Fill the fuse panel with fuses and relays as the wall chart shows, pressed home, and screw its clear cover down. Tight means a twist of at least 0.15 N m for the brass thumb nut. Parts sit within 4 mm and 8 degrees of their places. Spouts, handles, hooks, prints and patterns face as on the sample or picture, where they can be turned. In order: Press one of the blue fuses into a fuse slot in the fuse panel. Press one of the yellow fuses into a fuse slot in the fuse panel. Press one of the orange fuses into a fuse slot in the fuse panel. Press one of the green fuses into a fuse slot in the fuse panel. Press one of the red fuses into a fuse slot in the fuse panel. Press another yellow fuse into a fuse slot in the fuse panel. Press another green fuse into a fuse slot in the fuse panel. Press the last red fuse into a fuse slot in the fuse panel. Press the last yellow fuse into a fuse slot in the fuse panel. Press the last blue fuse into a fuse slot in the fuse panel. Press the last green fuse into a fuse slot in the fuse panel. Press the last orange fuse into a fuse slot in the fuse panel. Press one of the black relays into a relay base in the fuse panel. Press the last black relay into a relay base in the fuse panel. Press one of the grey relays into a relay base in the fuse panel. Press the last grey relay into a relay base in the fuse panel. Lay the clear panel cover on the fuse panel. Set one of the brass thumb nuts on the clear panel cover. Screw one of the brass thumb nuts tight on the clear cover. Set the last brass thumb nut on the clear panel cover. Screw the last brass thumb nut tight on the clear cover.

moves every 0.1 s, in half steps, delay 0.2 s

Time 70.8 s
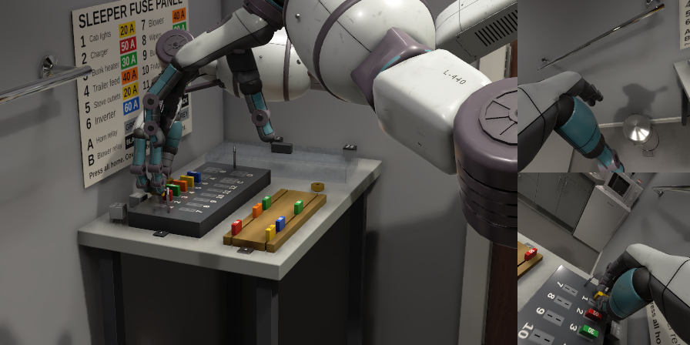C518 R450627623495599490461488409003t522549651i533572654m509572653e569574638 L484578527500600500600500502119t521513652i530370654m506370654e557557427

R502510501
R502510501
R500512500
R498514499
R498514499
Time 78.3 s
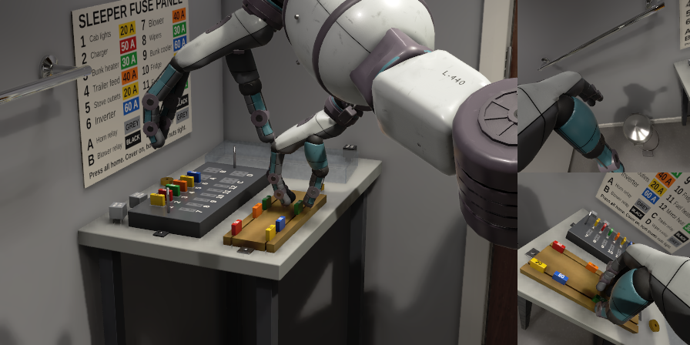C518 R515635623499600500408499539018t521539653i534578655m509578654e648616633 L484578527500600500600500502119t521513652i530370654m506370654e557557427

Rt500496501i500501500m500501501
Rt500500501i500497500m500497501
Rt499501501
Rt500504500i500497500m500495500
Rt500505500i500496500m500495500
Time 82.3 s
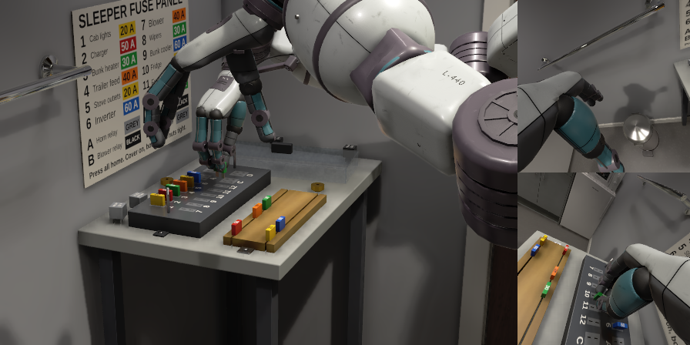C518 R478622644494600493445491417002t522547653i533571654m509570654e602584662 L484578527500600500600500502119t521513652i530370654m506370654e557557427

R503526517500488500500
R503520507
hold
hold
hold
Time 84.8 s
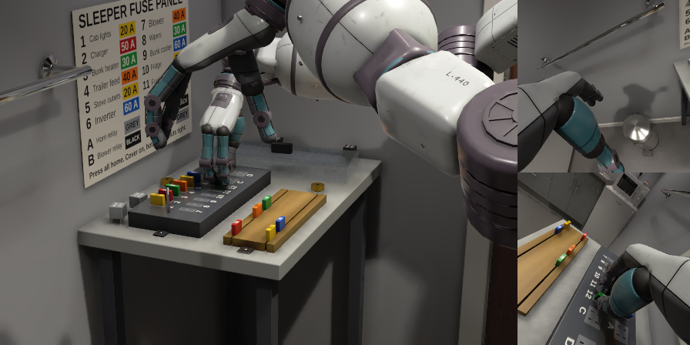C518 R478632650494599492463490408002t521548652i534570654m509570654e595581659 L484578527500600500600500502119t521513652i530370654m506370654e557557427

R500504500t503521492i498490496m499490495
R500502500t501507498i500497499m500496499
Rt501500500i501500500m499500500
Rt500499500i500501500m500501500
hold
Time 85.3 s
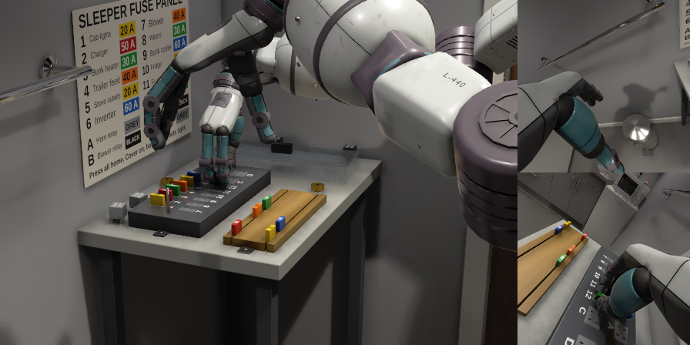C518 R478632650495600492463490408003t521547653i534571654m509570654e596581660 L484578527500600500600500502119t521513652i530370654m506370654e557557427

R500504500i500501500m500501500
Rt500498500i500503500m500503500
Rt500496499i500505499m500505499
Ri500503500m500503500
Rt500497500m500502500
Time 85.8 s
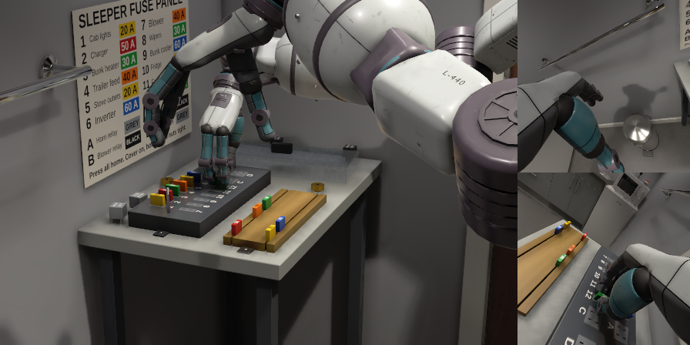C518 R478632650495600492463490408008t521544653i534573654m509573655e596581660 L484577527500600500600500502119t521513652i530370654m506370654e557557427

R500498500t500498501
R500486500
R501470498500502500500t500497500i500503500m500503500
R504464488500512500500t500497500
R507468476501524498500
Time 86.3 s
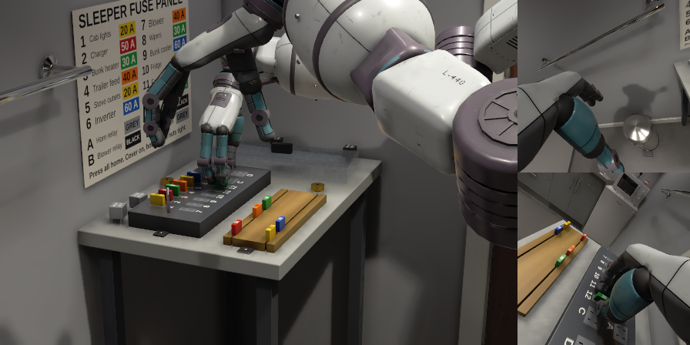C518 R478631650495600492463490408016t521540653i534576654m509576654e596581660 L484578527500600500600500502119t521513652i530370654m506370654e557557427

R510478465501534498500
R510484463503538500500
R509490460503538500500
R509492460501538498500
R510494458500540500500
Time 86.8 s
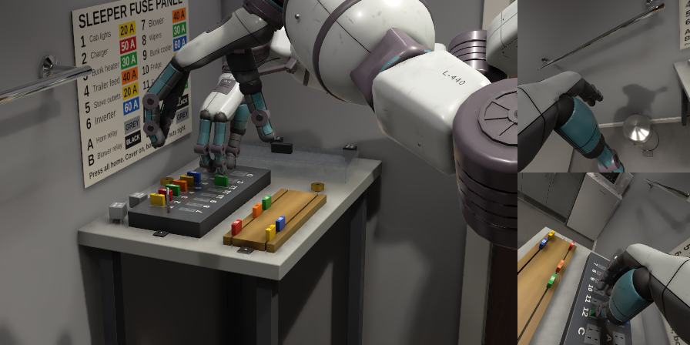C518 R479624644494600495444492418021t521537653i534579654m509579654e605584663 L484578527500600500600500502119t521513652i530370654m506370654e557557427

R510498458500540500500
R510498458500538500500
R509498457501538498500
R509500457501538498500
R510502455501538498500
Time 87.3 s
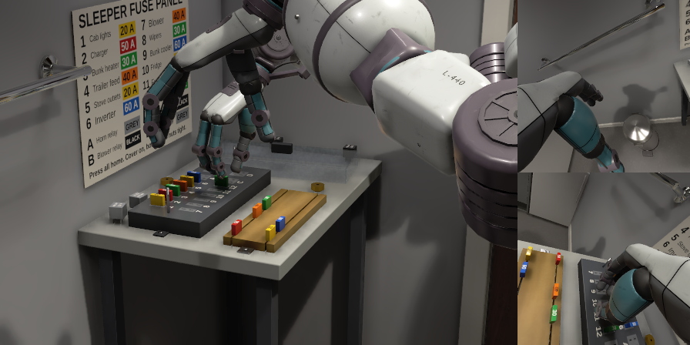C518 R482622634494600497419493441021t521537653i534579654m509579654e615590662 L484578527500600500600500502119t521513652i530370654m506370654e557557427

R510502458500540497500
R510502458500540497500e510538458
R510504458501538498500
R509504457501538498500
R509506457501538498500
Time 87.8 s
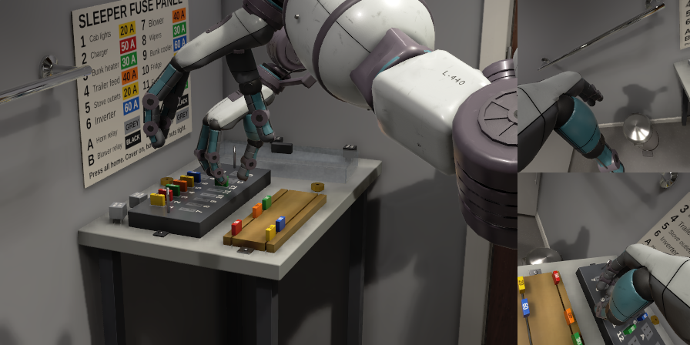C518 R484622624495600499404495472021t521537653i534579654m509579654e619598655 L484578527500600500600500502119t521513652i530370654m506370654e557557427

R509508457500540497500
R510510458500538497500
R509512460501538498500
R509514460502538497500
R508516461501538496500
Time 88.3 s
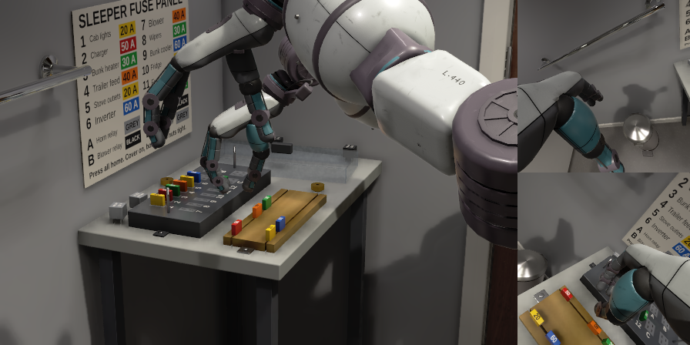C518 R487624613497600499400497506021t521537653i534579654m509579654e620607642 L484578527500600500600500502119t521513652i530370654m506370654e557557427

R506516465500536497500
R505518472501530498500
R504514483501518498500
hold
hold
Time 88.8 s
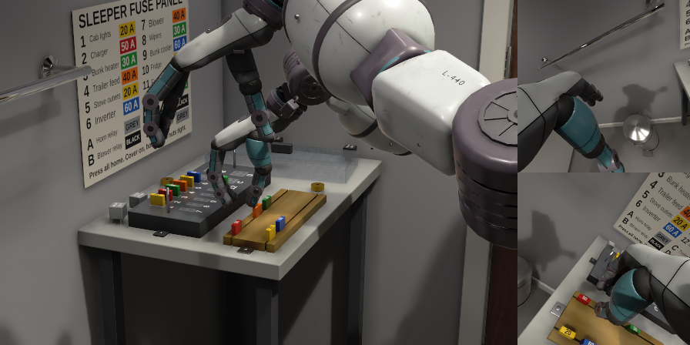C518 R489627604498600499407499537021t521537653i534579654m509579654e618614627 L484578527500600500600500502119t521513652i530370654m506370654e557557427

hold
hold
R495510487
R489518475
R488526472
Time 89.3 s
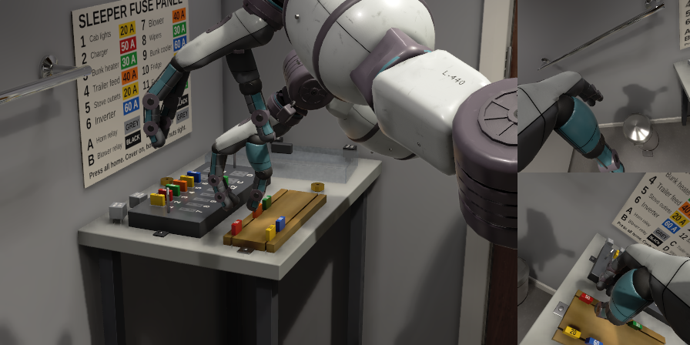C518 R489628604499600500408499540021t521537653i534579654m509579654e618615625 L484578527500600500600500502119t521513652i530370654m506370654e557557427

R491528481t500501500m500499500
R495528489i500501500m501500500
R499524494t501506499i499498500m500498499
R500514500t500501500i500500501m500499500
Rt500499500m500501500
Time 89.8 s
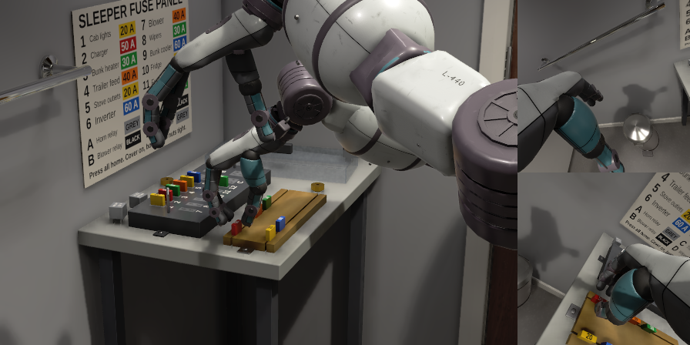C518 R487634599499600500408499539021t521538653i534579654m509579654e617616621 L483578527500600500600500502119t521513652i530370654m506370654e557557427

R500500500t501508498i500496499m500496499
Rt500499501i500497500m500499501
Rt500501501i500495500m500497501
Rt499500501i500496500m500496501
Rt500504500i500494500m500495500
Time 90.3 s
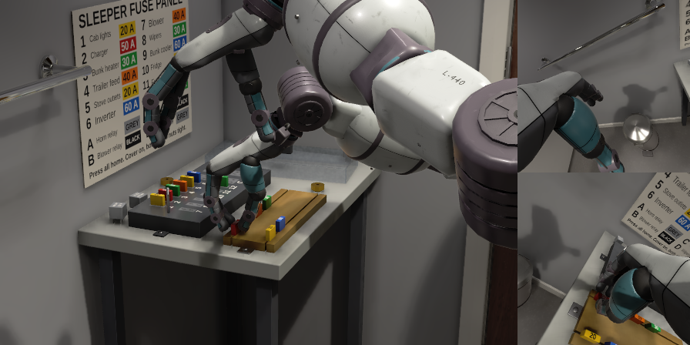C518 R487636598499600500408499539012t522543652i534576654m509576654e618616621 L484578527500600500600500502119t521513652i530370654m506370654e557557427

Rt500504500i500495500m500494500
Rt500504500i500495500m500494500
Rt500501499i500498499m500499499
Rt501510496i499495498m500496497
Rt502520492i498491496m499492495
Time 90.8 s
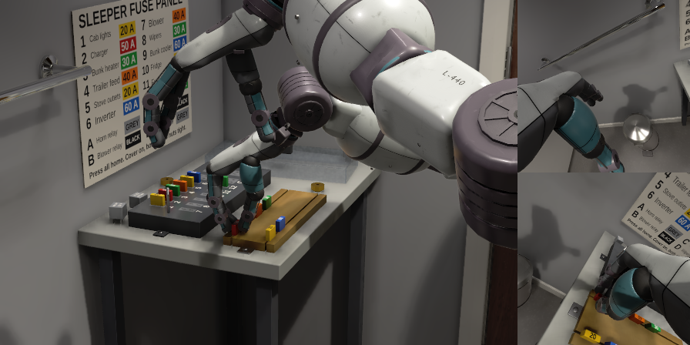C518 R487636598499600500408499539006t521544654i534570655m509570655e618616621 L484578527500600500600500502119t521513652i530370654m506370654e557557427

Rt503525490i497488495m499489494
Rt503524491
Rm499489495
hold
hold
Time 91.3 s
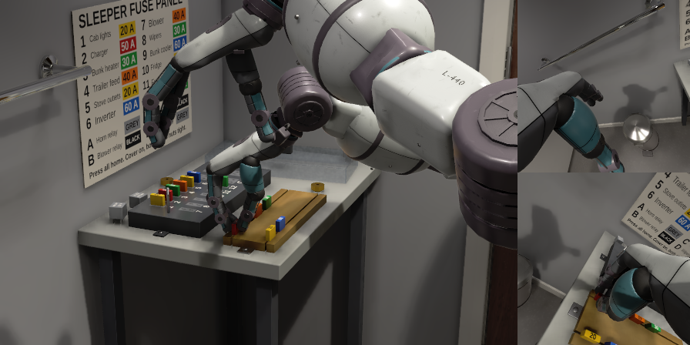C518 R487636598499600500408499539002t521546652i533569654m509569654e618616621 L484578527500600500600500502119t521513652i530370654m506370654e557557427

R499482502
R499466504500496500500
R496458512500484500500
R495468521500470500500
R492472531500462500500
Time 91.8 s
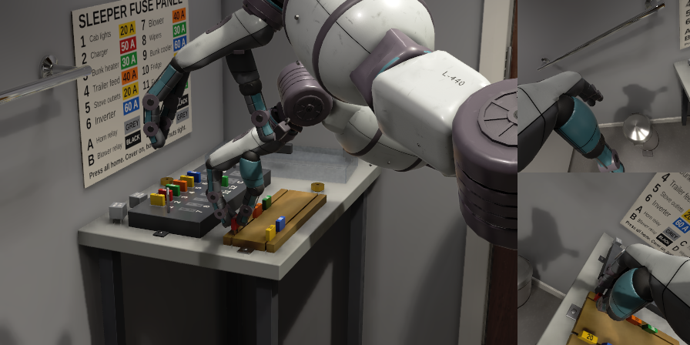C518 R487632599499600500408499539002t521546652i533569654m509569654e617616622 L484578527500600500600500502119t521513652i530370654m506370654e557557427

R492476536500460500500
R491480540499458502500
R491482540499458502500
R490484542499460502500
R488488541497460500500
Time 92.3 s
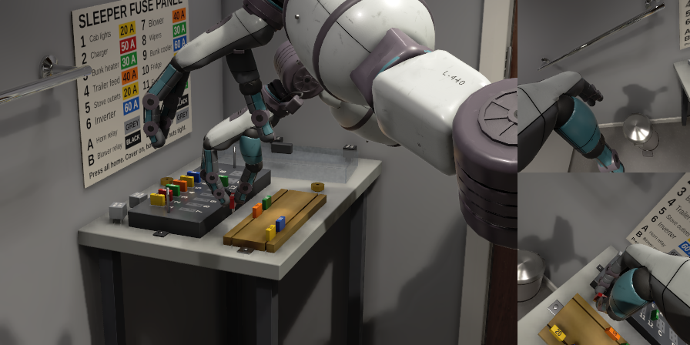C518 R485626606498600501400498509002t521546652i533569654m509569654e616609636 L484578527500600500600500502119t521513652i530370654m506370654e557557427

R489492543497460500500
R490494545497460500500
R490494545499460502500
R489494543499460502500
R489496543499460502500
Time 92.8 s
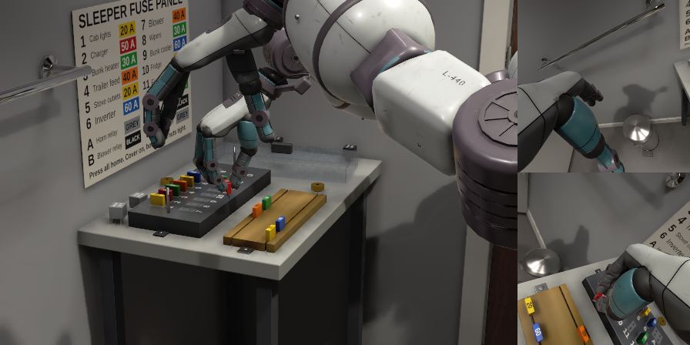C518 R482623617497600500405497470002t521546652i533569654m509569654e614598653 L484578527500600500600500502119t521513652i530370654m506370654e557557427

R489496543497460500500
R489498543498460499500
R489500543498460499500
R489502543500460500500
R489502543499460502500
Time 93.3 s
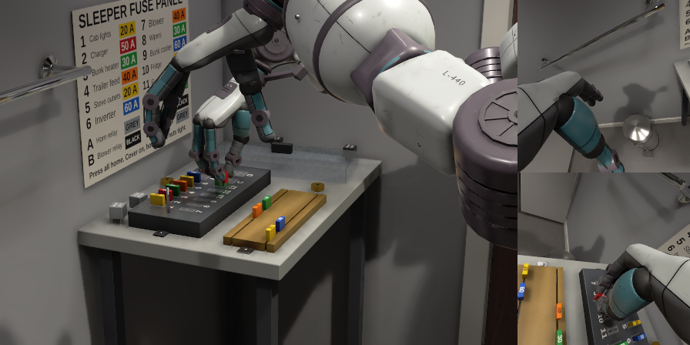C518 R480622627497600499419497442002t521546652i533569654m509569654e610591659 L484578527500600500600500502119t521513652i530370654m506370654e557557427

R488502541497460500500
R490506542498460499500
R489508539500460500500
R490514537500462500500
R494522525500474500500
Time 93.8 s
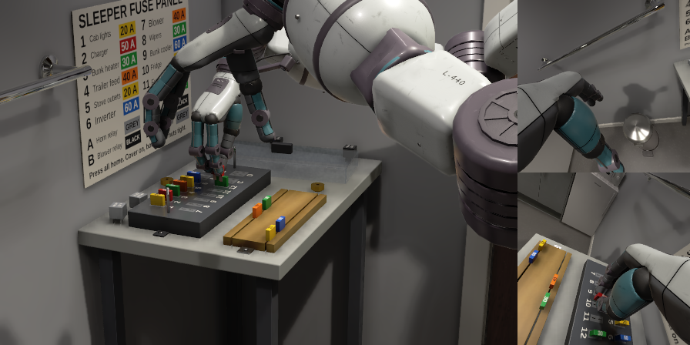C518 R477622638497600497444496417002t521546652i533569654m509569654e600583661 L484578527500600500600500502119t521513652i530370654m506370654e557557427

R496528512501488498500
R499520504
hold
hold
hold
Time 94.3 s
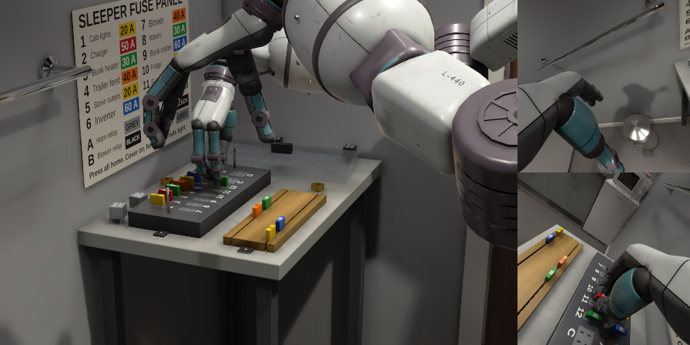C518 R475627643498600496461496408002t521546652i533569654m509569654e593580659 L484578527500600500600500502119t521513652i530370654m506370654e557557427

hold
R500504500499502502500
R500508500498502503500
R500512500498502503500
R500510500
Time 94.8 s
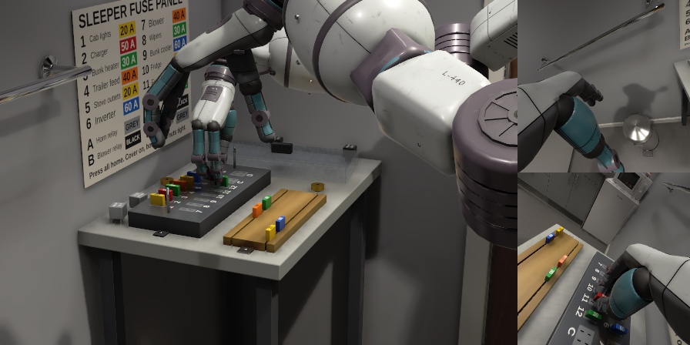C518 R475627643498600496460496408002t521546652i533569654m509569654e593580659 L484578527500600500600500502119t521513652i530370654m506370654e557557427

R500512500
R500514500
R500512500
hold
hold
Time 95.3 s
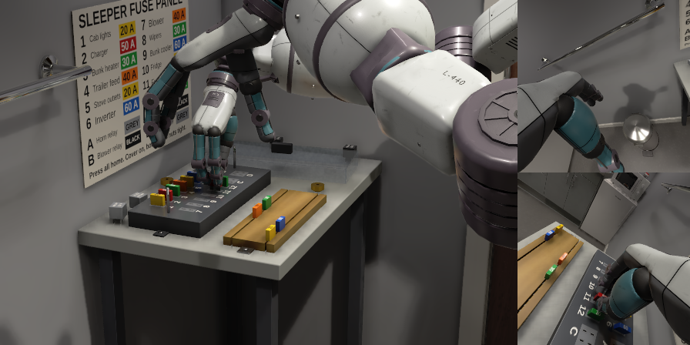C518 R475630643496600495460494409002t521546652i533569654m509569654e594581659 L484578527500600500600500502119t521513652i530370654m506370654e557557427

hold
R500510500t503527489i498486494m498486493
R500520500t503529488
R500526500i497486494
R500528500
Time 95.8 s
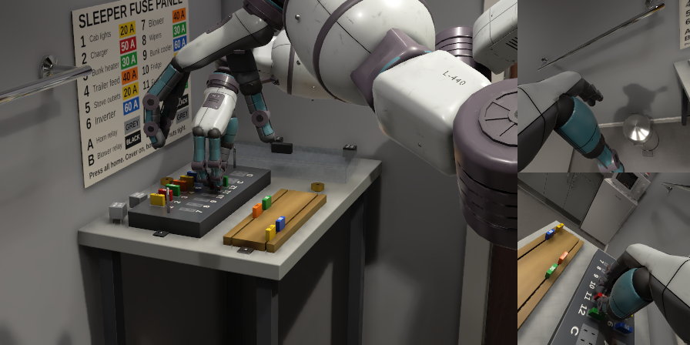C518 R475631643496600495460494409002t521546652i534569654m509569654e594581658 L484578527500600500600500502119t521513652i530370654m506370654e557557427

R500524500t504528488
hold
hold
hold
hold
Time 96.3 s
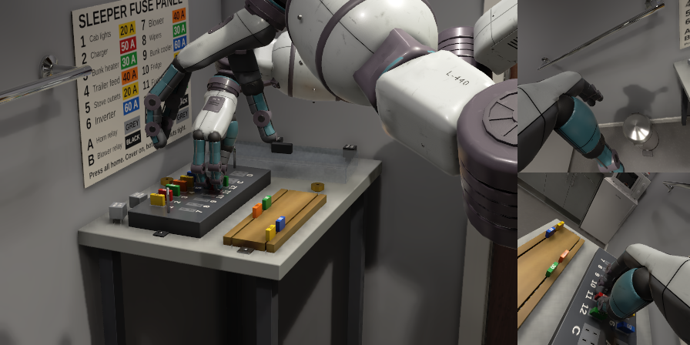C518 R475632643496600496459494409002t521547652i533569654m508569654e594582658 L484578527500600500600500502119t521513652i530370654m506370654e557557427

R500514500t504527489m499487493
R498504499t503520492i498490496m500490495
Rt501507498i499496499m500496499
R500504497t500499500i500501500m499500500
R501504498m499501500
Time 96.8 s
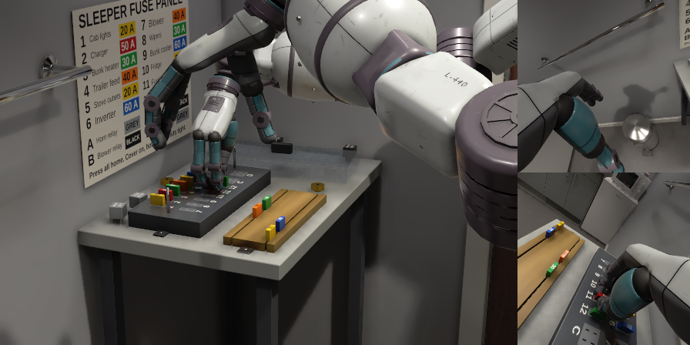C518 R475632643496600496460495409002t521547652i533569654m509570654e594582658 L484578527500600500600500502119t521513652i530370654m506370654e557557427

R500504500i500501500
Rt500499500i500501500m500501500
Rt500497500i500503500m500503500
Rt500495500i500504500m500504500
Rt500494500i500503500
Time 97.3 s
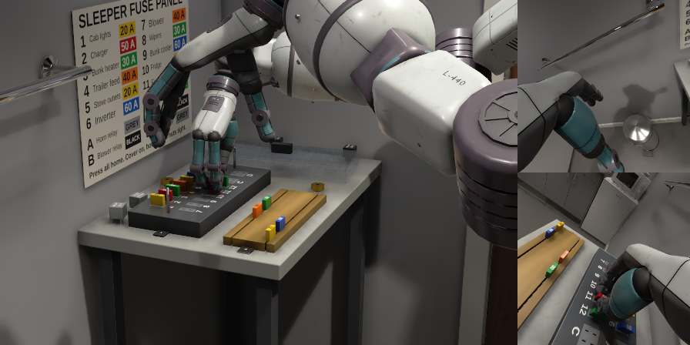C518 R475632643496600496460495409005t521546652i533571654m508571654e594582658 L484577527500600500600500502119t521513652i530370654m506370654e557557427

Rt500494500
R500502503
R502486504t500495501
R503468502500502500500t500492501i500503500m500502500
R509458491500514500500t501490502i500504500m501504500
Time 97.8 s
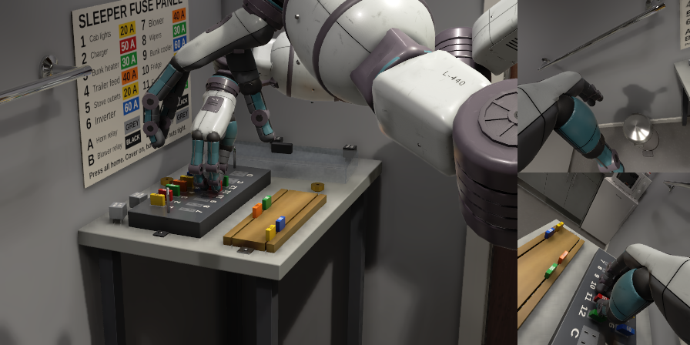C518 R475632642496600496460495409012t521543651i533575654m508575654e594582658 L483578527500600500600500502119t521513652i530370654m506370654e557557427

R519466474500528500500t500491502
R525480461500538500500t500499501
R527484455500540500500t500503500i500501500
R527488455500542500500t500504500
R529494457500542500500
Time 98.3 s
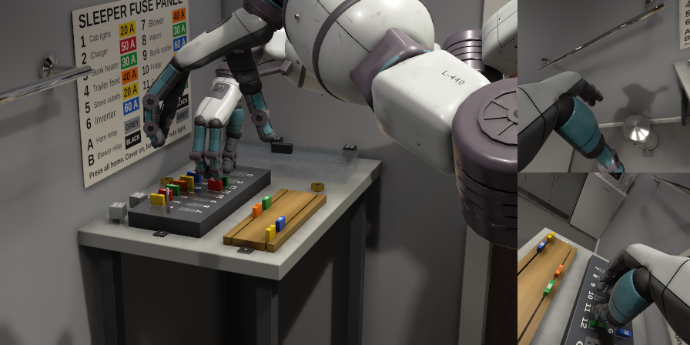C518 R478625639496600497445495417026t521533654i533578654m509579654e602584662 L484578527500600500600500502119t521513652i530370654m506370654e557557427

R529496457500542500500
R527498455498540499500
R528500454498540499500e540532482
R527500455501542498500e536536477
R527500455501542498500
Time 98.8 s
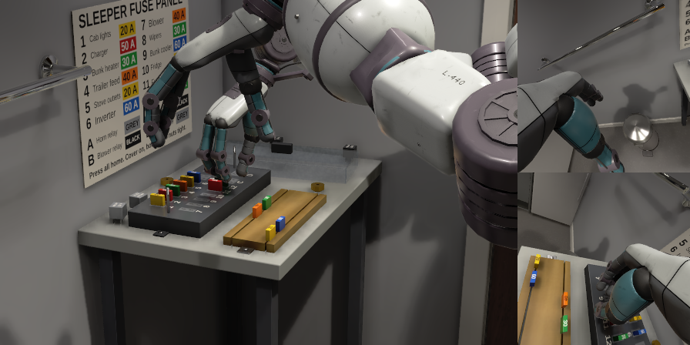C518 R485622628496600499419496442022t521536654i533579654m509579654e616590663 L484577527500600500600500502119t521513652i530370654m506370654e557557427

R528504454501542498500
R527504455501542498500
R527504455501542498500
R528506454500540497500
R527508453500540497500
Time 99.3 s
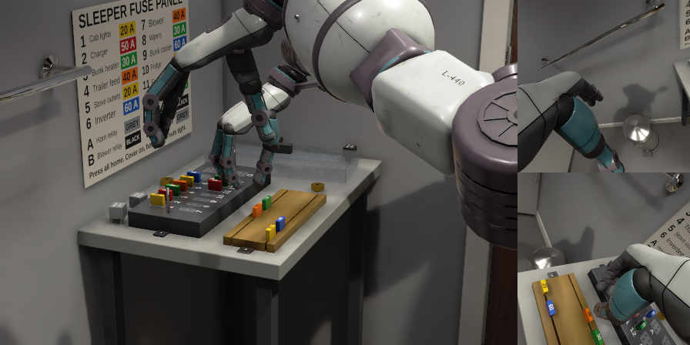C518 R492622616497600500403497475022t521536654i533579654m509579654e624600655 L484577527500600500600500502119t521513652i530370654m506370654e557557427

R525510454501540498500
R527512455501542498500
R526514457501542498500
R525518459500540497500
R522522462501536498500
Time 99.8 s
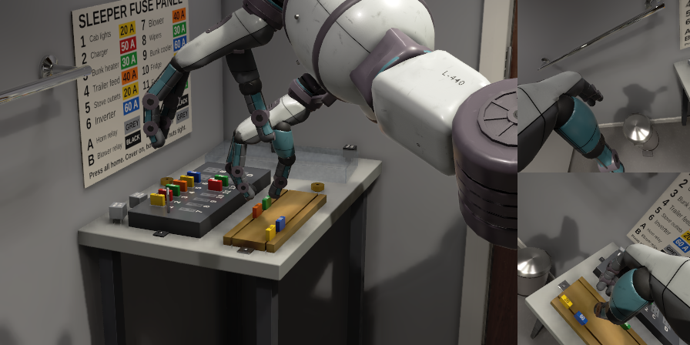C518 R499624605498600500401498511022t521536654i533579654m509579654e628610641 L484578527500600500600500502119t521513652i530370654m506370654e557557427

R518522471501530498500
R510514483501518498500
hold
hold
hold
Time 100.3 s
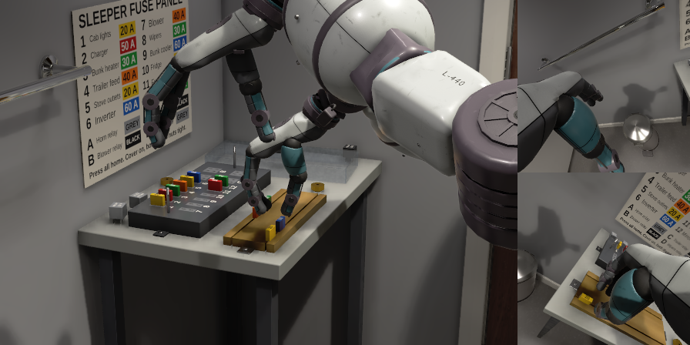C518 R504628597498600499408499539022t521536654i533579654m509579654e630617627 L484578527500600500600500502119t521513652i530370654m506370654e557557427

hold
hold
R495510487
R490518476
R490526473
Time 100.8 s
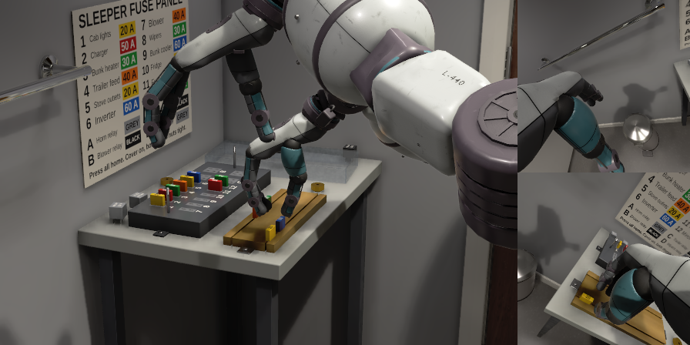C518 R504628597499600500408499539022t521536654i533579654m509579654e629617627 L484578527500600500600500502119t521513652i530370654m506370654e557557427

R490526480t500503500i500499500m500498500
R495526489t500502500i500501500m500499500
R498524496t501508498i500497500m500497499
R500516500t500501500i500499500m500499500
R500506500t500501500i500501500
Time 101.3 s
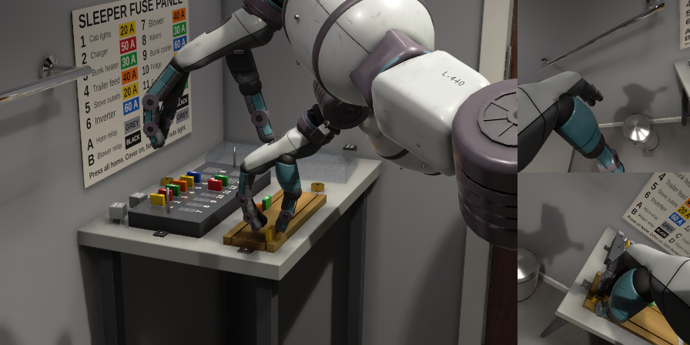C518 R501634592499600500408499539020t521538654i533579654m509578654e628618623 L483578527500600500600500502119t521513652i530370654m506370654e557557427

Rt500507498i500498499m500496499
Rt499500500i500499500m500499500
Rt500502501i500497501m500496501
Ri500497501m500496501
Rt500503500i500495500m500495500
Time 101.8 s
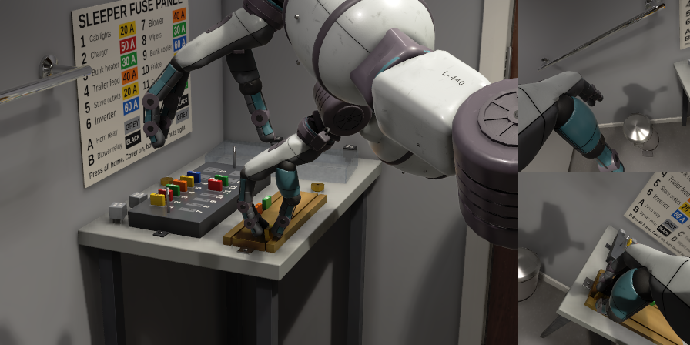C518 R502636592499600500408499539011t522545652i533577654m509575654e629619623 L484578527500600500600500502119t521513652i530370654m506370654e557557427

Rt500505500i500494500m500494500
Rt500501500i500494500m500494500
Rt500502499i500499499m500498499
Rt501512496i499496498m499496497
Rt502522492i498492497m499492495
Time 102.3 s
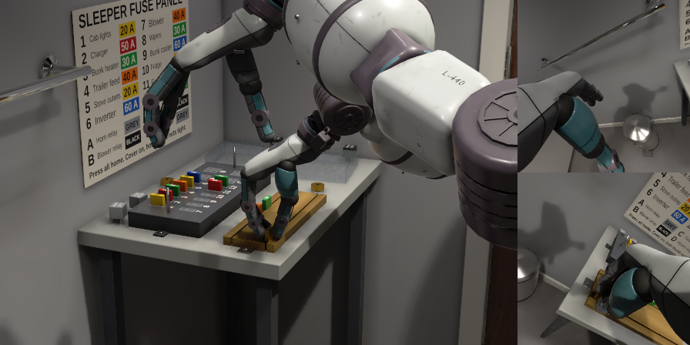C518 R502636592499600500408499539005t521544654i534571655m509569656e629619623 L484578527500600500600500502119t521513652i530370654m506370654e557557427

Rt503527490i498488496m499488494
Rt503525490i498488495
Ri498488495
hold
Rm498487494
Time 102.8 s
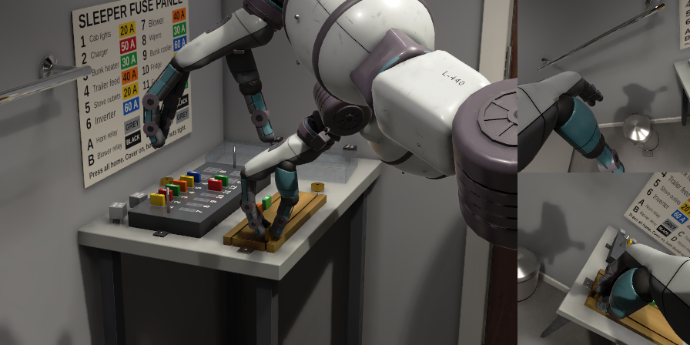C518 R502636592499600500408499539002t522547653i534570655m510569655e629619623 L484578527500600500600500502119t521513652i530370654m506370654e557557427

hold
hold
R499482502
R497466505500498500500
R491458513500484500500
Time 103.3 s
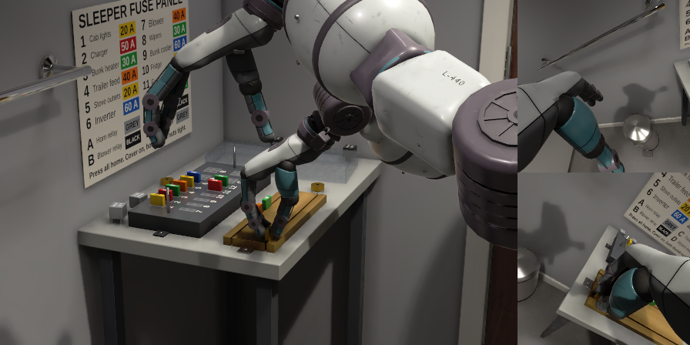C518 R502636592499600500408499539002t522547653i534570654m509569655e629619623 L484578527500600500600500502119t521513652i530370654m506370654e557557427

R487466522500470500500
R482472532500462500500
R479476536499460502500
R475480541499458502500
R474484540499458502500
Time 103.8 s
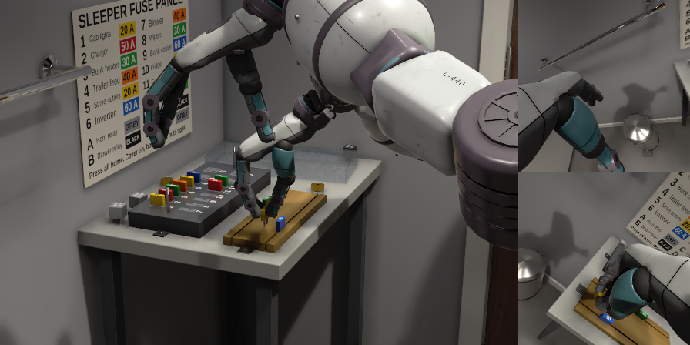C518 R499628596499600500403499523002t522547653i534570654m509569655e626615631 L484578527500600500600500502119t521513652i530370654m506370654e557557427

R474486540499460502500
R473490542499460502500
R473490545499460502500
R473492545498460503500
R474494543498460503500
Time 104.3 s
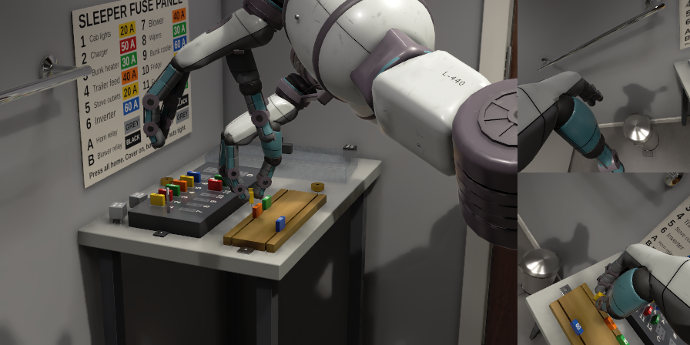C518 R493624606497600500401498488002t522547653i534570654m509569655e623605647 L484578527500600500600500502119t521513652i530370654m506370654e557557427

R473496542497458500500
R471498543497458500500
R471498543499460502500
R473500542499460502500
R474500543499460502500
